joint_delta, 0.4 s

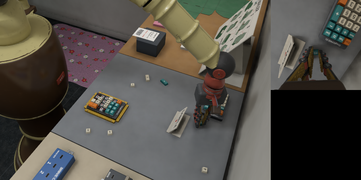R joints 3 59 21 49 0 51 -110, 802 -42 25, -1 0 -100, 96 28 0, 15. Torso joints 290. Base. Camera 708 -622 779, -18 65 -74, 96 27 0

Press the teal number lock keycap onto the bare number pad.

R500485499508500509515495 B500500500
